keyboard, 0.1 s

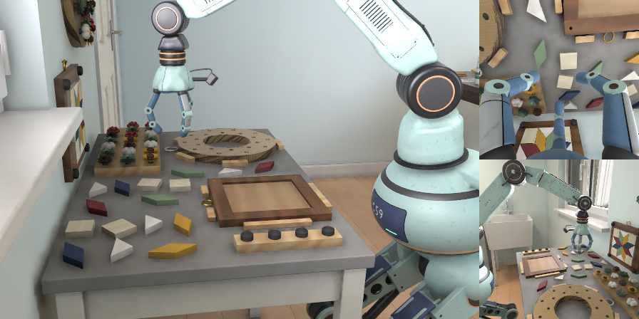R -149 300 1129, 1 100 0, -42 0 -91, 64, tips 0 -43 146, 33 19 146, -33 19 146. Base. Camera 443, 0 32 95, 100 -1 0

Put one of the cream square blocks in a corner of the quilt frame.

> a9 f11 s4 e2 z2 thumb 0 -2 1 index 4 2 1 middle -4 2 1
